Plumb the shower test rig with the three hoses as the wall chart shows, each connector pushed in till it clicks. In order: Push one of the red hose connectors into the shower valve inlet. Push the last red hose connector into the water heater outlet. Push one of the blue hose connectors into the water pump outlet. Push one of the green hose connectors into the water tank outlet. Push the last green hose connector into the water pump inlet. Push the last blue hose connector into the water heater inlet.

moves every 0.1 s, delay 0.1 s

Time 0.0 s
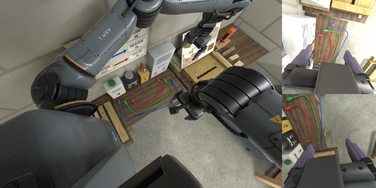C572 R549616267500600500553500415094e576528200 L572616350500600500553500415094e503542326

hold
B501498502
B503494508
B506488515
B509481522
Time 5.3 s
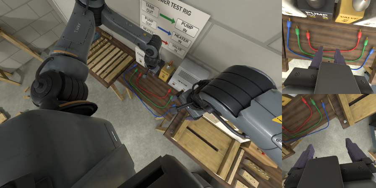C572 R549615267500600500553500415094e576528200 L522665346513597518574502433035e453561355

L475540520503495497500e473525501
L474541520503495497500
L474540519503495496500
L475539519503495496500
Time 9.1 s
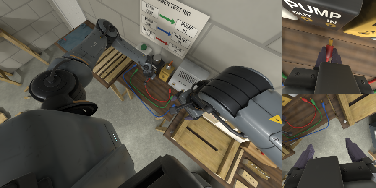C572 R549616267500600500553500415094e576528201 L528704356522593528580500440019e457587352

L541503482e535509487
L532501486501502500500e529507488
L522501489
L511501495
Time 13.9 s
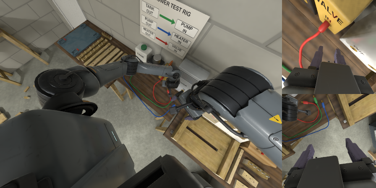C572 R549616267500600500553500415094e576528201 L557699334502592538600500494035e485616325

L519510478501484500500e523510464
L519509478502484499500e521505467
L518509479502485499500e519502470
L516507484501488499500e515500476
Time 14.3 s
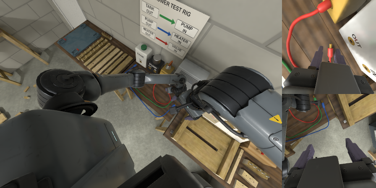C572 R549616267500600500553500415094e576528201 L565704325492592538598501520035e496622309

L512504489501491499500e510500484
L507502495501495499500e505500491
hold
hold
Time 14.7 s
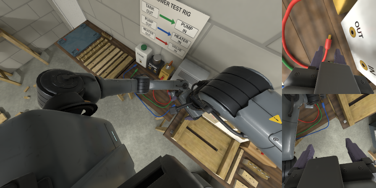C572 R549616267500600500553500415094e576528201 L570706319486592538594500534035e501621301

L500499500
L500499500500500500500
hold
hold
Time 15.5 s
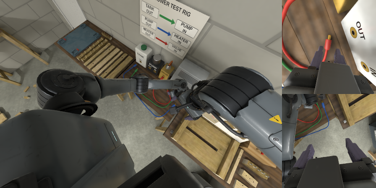C572 R549616267500600500553500415094e576528200 L570709320489593535595500532035e498623302

L498518506
L498515506
L499508503
L500502501
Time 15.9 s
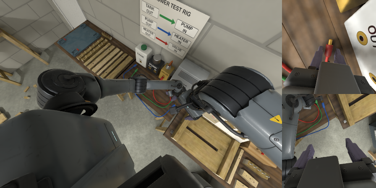C572 R549616267500600500553500415094e576528200 L568716323489594533595500531035e497624302

hold
L500500500500500500465
hold
hold
hold
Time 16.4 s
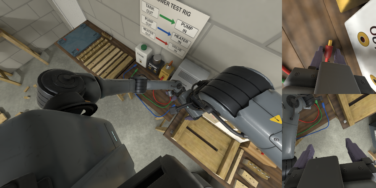C572 R549616267500600500553500415094e576528200 L568717323490594533595500531035e497624302

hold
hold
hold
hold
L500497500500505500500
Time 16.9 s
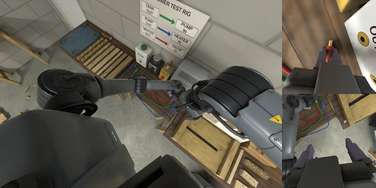C572 R549616267500600500553500415094e576528200 L568717323490594533595500531019e497624302

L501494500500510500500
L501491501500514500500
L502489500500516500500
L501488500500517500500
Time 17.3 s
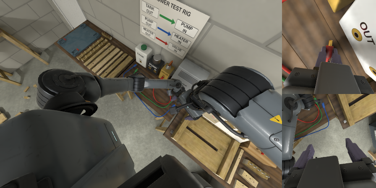C572 R549616267500600500553500415094e576528200 L569714323496594535599499514019e494626305

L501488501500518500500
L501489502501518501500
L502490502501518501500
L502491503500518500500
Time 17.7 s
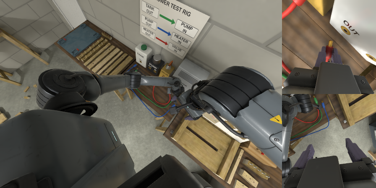C572 R549616267500600500553500415094e576528200 L569708324505593536599500486020e489626311

L501492505500518500500e491493517
L501494505500518500500e492492517
L501495505500518500500e492493516
L500497506500518500500
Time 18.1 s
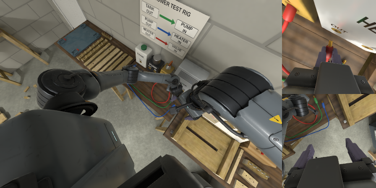C572 R549616267500600500553500415094e576528200 L570705326515593533591500459020e485624318

L500498508500517500500
L501499507500514500500
L501499505500510500500
L500500502500505500500
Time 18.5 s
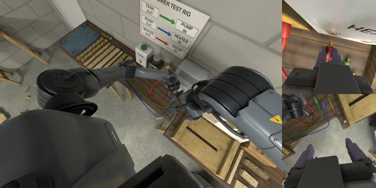C572 R549616267500600500553500415094e576528200 L570705328522593529579500439020e481621324

hold
hold
hold
L500509501
L500519501
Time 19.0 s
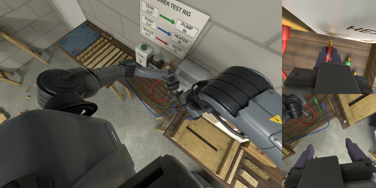C572 R549616267500600500553500415094e576528200 L570705329523593528578500437020e480620325

L499522499
L500520499500501500500
L500516500
L500512501500500500515
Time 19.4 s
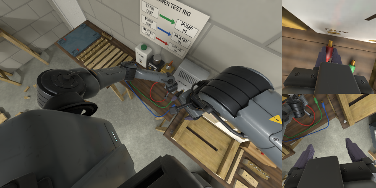C572 R549616267500600500553500415094e576528201 L570714329523593528577500437020e482622322

L500507501500500500507
L500502500
hold
hold
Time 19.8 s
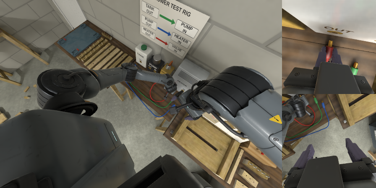C572 R549616267500600500553500415094e576528201 L570716329523593528577500437020e482623321

hold
hold
hold
L499500498501500499500
L498500497503500498490
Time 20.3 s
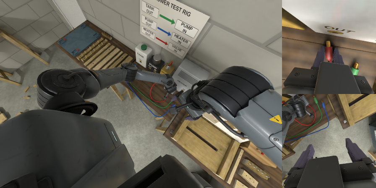C572 R549616267500600500553500415094e576528200 L570717329523593528577500437027e482623321

L498500498502500498490
L499500500500500499490
L500500500500500500500
hold
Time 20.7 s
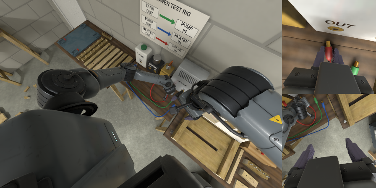C572 R549616267500600500553500415094e576528200 L569717328525592530577500437027e480623322

L500500500500500500490
L500500500500500500490
L500500500500500500490
hold
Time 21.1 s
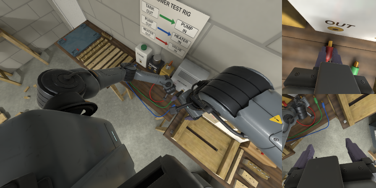C572 R549616267500600500553500415094e576528200 L569717328525592530577500437020e480624322

hold
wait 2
L500487500e498495507
L500474501e496492511
L502471504
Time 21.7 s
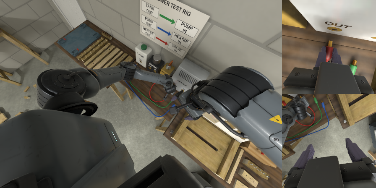C572 R549616267500600500553500415094e576528200 L569711328525592530577500437020e479622324

L504476504
L503487503
L501496501
hold
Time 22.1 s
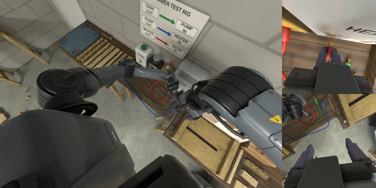C572 R549616267500600500553500415094e576528200 L570705330525592530577500437020e479620326

hold
L503500503
L506500507
L506499507
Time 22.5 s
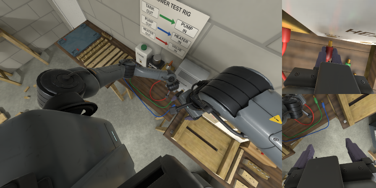C572 R549616267500600500553500415094e576528201 L571705330525592530577500437020e480620325

L504499505
L504500504
L504500505
L505500507
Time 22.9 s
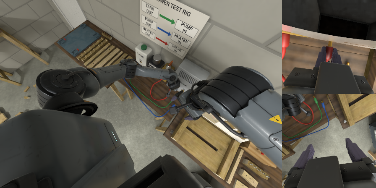C572 R549616267500600500553500415094e576528201 L573705333525592530577500437020e482619325

L509499511
L513499515501500499500
L512500514
L509500511
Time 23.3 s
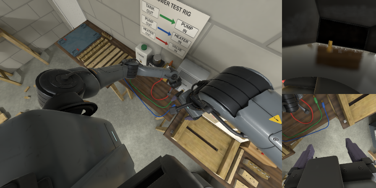C572 R549616267500600500553500415094e576528201 L575704335524592530577501436020e485618324

hold
hold
L504500504
L499500499
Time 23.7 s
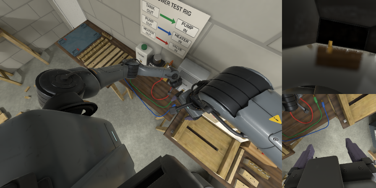C572 R549616267500600500553500415094e576528201 L575704336524592530577501436020e485618324

L499500498
L499500498
hold
hold
L499500498500500500515
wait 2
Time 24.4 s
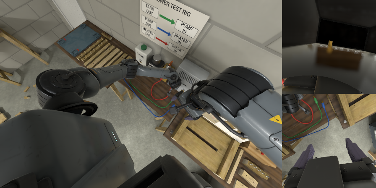C572 R549616267500600500553500415094e576528200 L575705335525592531577500437020e483619324

hold
hold
hold
hold
hold
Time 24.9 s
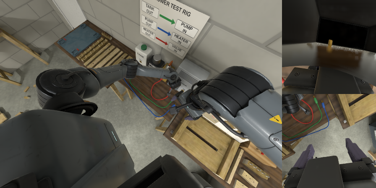C572 R549616267500600500553500415094e576528200 L575704335525592531577500437035e483619324

L496489495500501500500e496497506
L490478490
L481473494500502500500
L472475500499502501500
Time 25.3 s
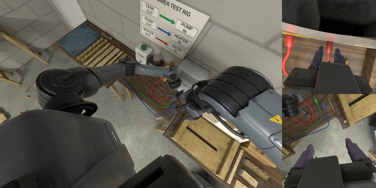C572 R549616267500600500553500415094e576528200 L572698332526592530576500436035e481618327

L465485515499502501500
L462496526500502500500
L459502531500502501500e460490522
L460503530499503501500e461487520
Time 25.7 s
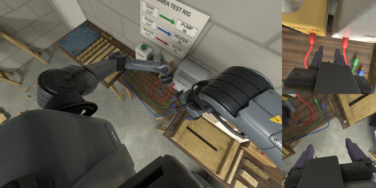C572 R549616267500600500553500415094e576528200 L556693340526592529574500433035e466617335

L461502531e460487517
L460503530500502500500e460486514
L460504530500503500500
L460506530
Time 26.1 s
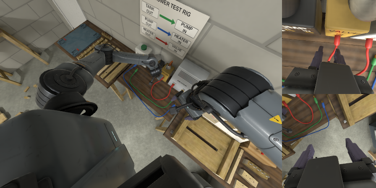C572 R549616267500600500553500415094e576528200 L538694353527592528572500430035e449612343

L461507530499502500500
L461508530499502500500
L461508530500502500500
L461509530500503500500
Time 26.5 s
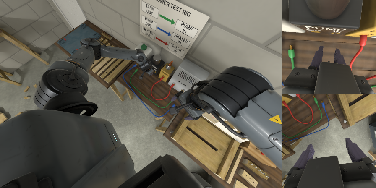C572 R549616267500600500553500415094e576528200 L520698367527593526569500428035e433605346

L461509530
L461508530500502501500
L461508530500502501500
L462508529499502500500
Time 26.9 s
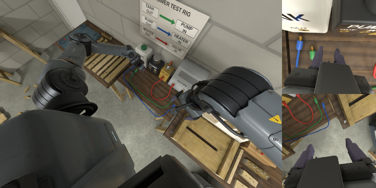C572 R549616267500600500553500415094e576528200 L503702380527593525567500425035e422598347

L461509529499502500500
L463508528500502500500e492489502
L470506523500502500500e494492501
L479504517
